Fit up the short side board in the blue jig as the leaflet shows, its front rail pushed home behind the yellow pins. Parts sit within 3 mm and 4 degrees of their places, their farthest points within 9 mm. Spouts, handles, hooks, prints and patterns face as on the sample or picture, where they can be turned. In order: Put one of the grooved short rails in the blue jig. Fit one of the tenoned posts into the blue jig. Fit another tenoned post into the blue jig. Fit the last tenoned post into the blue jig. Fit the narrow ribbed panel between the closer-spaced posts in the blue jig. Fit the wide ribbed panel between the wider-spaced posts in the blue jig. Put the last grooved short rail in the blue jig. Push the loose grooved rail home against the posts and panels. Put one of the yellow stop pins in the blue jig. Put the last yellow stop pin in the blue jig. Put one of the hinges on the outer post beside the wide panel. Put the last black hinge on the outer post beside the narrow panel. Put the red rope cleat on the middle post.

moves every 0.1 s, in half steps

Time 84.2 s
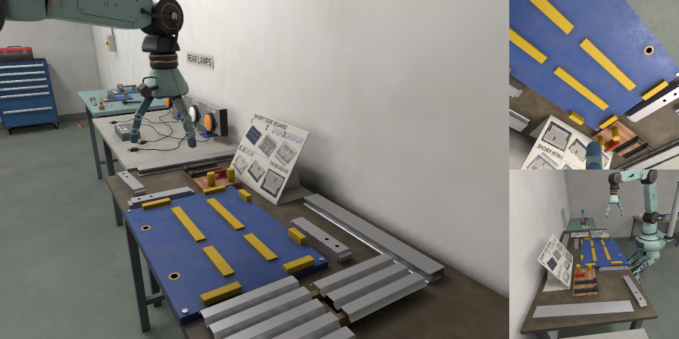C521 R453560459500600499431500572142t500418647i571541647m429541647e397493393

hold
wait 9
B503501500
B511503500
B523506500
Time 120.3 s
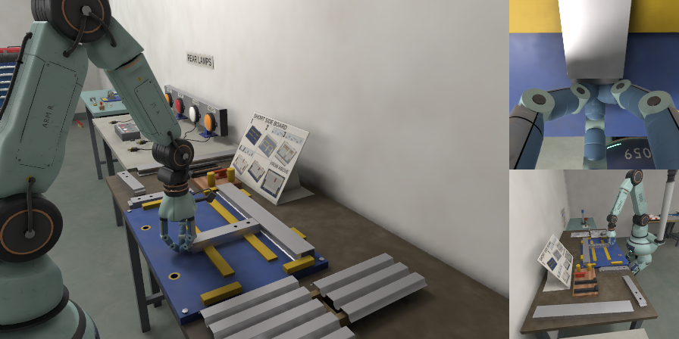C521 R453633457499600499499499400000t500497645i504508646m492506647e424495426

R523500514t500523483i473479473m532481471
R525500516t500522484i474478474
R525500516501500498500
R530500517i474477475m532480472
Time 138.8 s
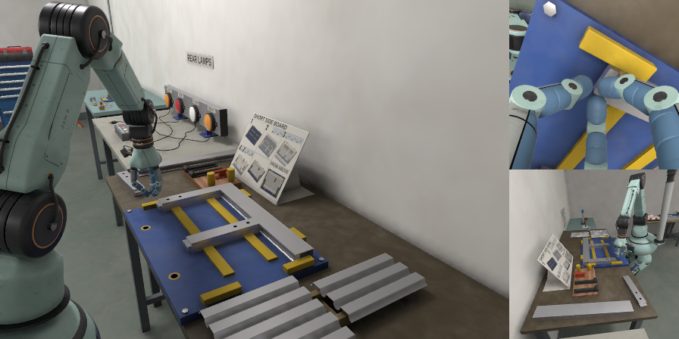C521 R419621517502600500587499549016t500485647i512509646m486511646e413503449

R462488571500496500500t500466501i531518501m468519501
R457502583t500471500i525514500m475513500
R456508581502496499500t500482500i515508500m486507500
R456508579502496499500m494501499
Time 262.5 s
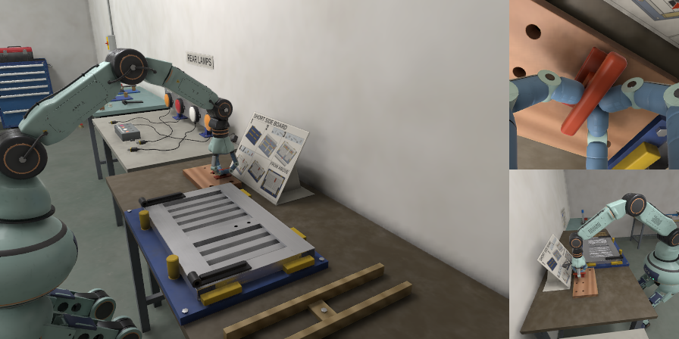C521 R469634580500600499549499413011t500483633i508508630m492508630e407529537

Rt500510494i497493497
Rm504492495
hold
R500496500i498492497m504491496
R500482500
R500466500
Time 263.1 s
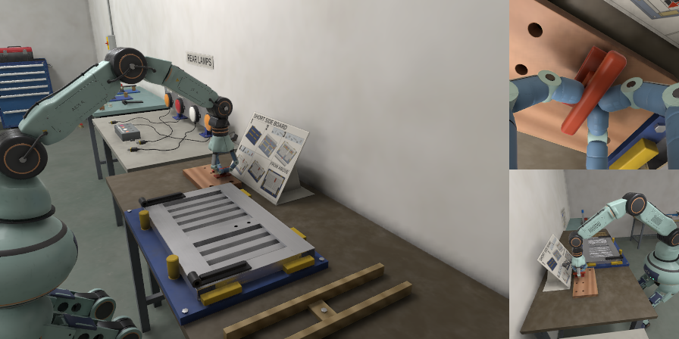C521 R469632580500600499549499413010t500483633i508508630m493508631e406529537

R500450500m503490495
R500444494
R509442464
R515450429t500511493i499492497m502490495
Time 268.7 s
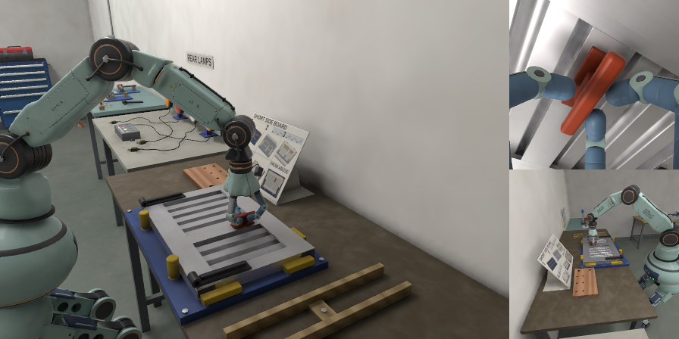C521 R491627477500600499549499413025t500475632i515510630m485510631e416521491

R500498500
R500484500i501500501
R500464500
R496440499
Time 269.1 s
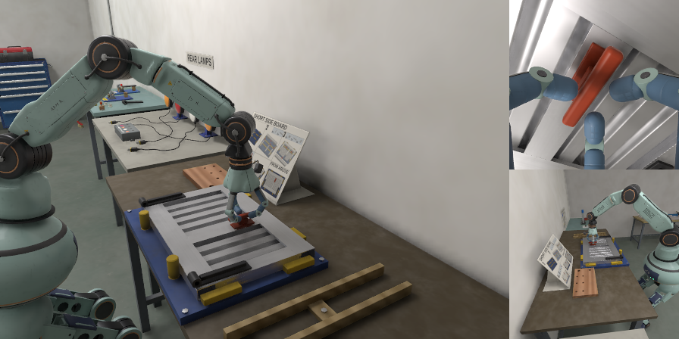C521 R491623477501600499549499413029t500477632i519511632m481512632e415519491

R486424496t500494500i506503500m494503500
R466414489t500488504i512507506m488507506
R445416482t500488506
R443424483501500502500t500492505
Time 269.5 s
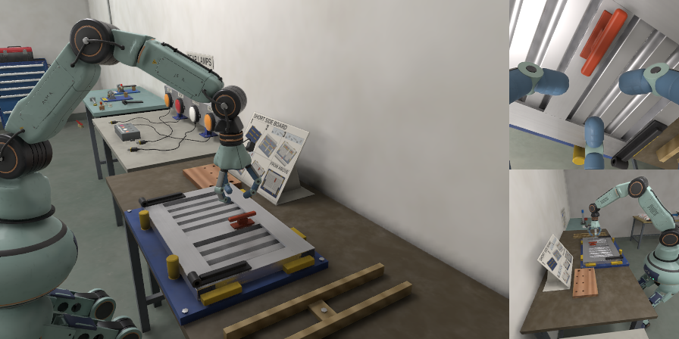C521 R486608475501600499549498413045t500469634i526515635m474516635e405509492

R450434483t500497502
R463454487501500504500
R475470492
R487486497
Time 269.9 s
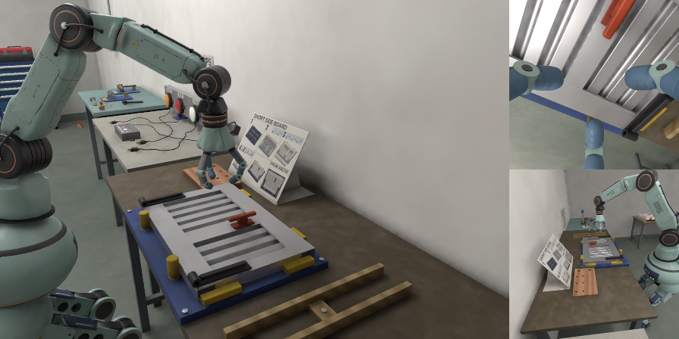C521 R476595472500600500549500413056t500464638i531518638m469518638e396502492

Rt500499500
hold
hold
hold
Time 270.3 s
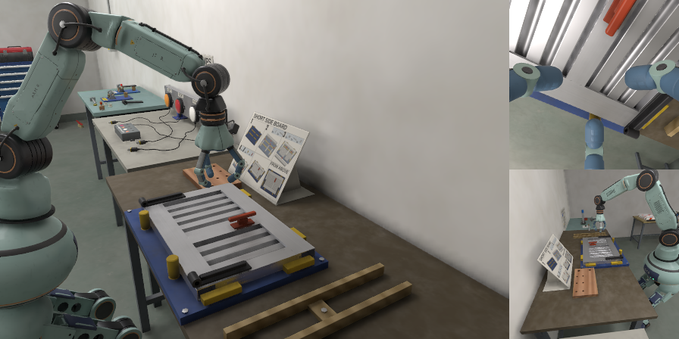C521 R475594472499600499549500413056t500463638i531518638m469518638e396502492

hold
hold
hold
hold
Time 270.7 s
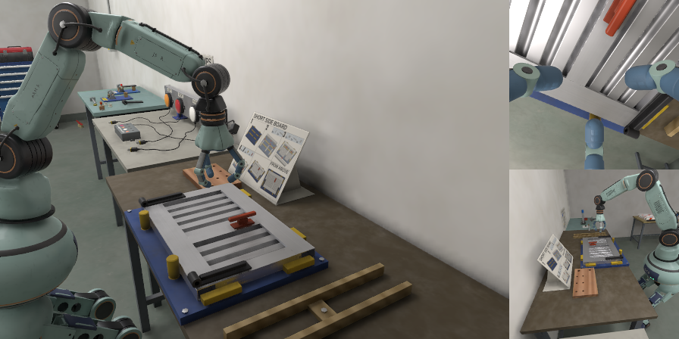C521 R475594472499600499549500413057t500463638i531518638m469518638e396502492

hold
hold
hold
hold
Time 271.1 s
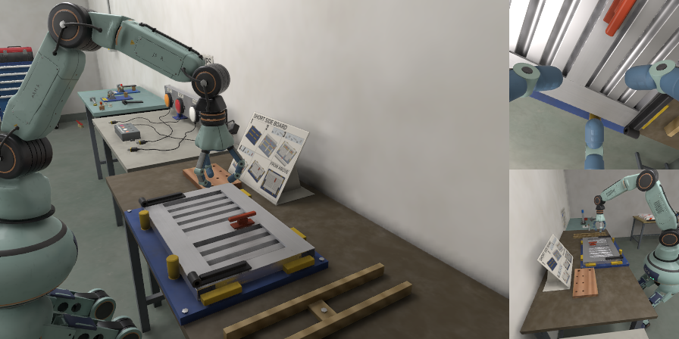C521 R475594472499600499549500413057t500463638i531518638m469518638e396502492

done
